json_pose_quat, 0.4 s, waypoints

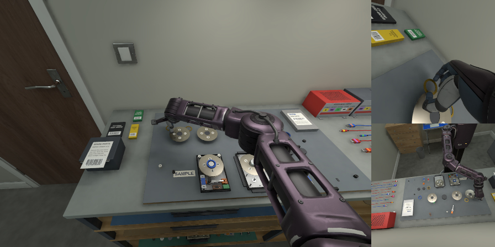R 632 43 882, 0 0 -100, 98 22 0, 17, tips 14 18 91, 14 59 92, 5 36 57, -8 34 51, -18 33 46. Base. Camera 135 -4 1368, 73 -4 -68, -5 -100 0
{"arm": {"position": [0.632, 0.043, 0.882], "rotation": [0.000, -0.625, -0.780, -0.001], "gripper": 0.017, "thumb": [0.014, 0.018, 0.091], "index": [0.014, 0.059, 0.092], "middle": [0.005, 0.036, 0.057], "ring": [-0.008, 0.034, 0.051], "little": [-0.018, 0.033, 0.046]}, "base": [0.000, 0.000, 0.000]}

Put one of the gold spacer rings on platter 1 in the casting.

{"arm": {"position": [0.579, -0.049, 0.885], "rotation": [0.002, -0.677, -0.736, -0.001], "gripper": 0.002, "thumb": [0.014, 0.026, 0.089], "index": [0.015, 0.051, 0.089], "middle": [0.005, 0.036, 0.054], "ring": [-0.008, 0.034, 0.049], "little": [-0.018, 0.034, 0.044]}}
